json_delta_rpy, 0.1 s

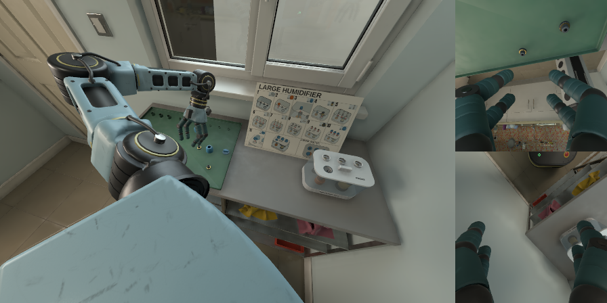R 432 -197 334, 0 0 -100, 0 100 0, 112, tips 19 -66 131, 19 66 131, -19 66 131, -19 -66 131. L 219 480 155, -49 -19 -85, 36 -93 0, 43, tips 19 30 131, 19 -30 131, -19 -30 131, -19 30 131. Base. Head 54 52. Camera 97 62 605, 36 50 -79, 81 -59 0

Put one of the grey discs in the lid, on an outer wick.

{"left": {"position": {"x": -12.1, "y": -0.3, "z": -16.1}}}
